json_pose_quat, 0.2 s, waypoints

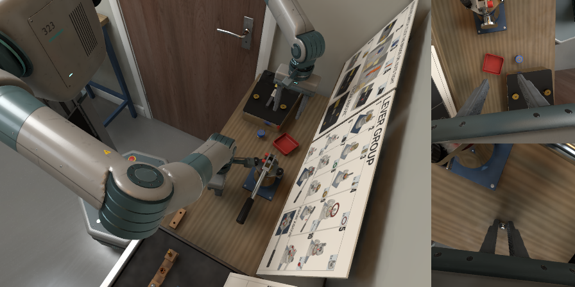R 555 -100 13, 0 0 -100, 6 -100 0, 21. L 715 180 166, 0 0 -100, -98 20 0, 70. Base. Camera 661 -497 903, -16 54 -83, 96 29 0
{"right": {"position": [0.555, -0.100, 0.013], "rotation": [0.001, -1.000, -0.028, 0.001], "gripper": 0.021}, "left": {"position": [0.715, 0.180, 0.166], "rotation": [0.000, 0.632, -0.775, 0.001], "gripper": 0.070}, "base": [0.000, 0.000, 0.000]}

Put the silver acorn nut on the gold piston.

{"right": {"position": [0.556, -0.100, 0.013], "rotation": [0.001, -1.000, -0.028, 0.002], "gripper": 0.014}}
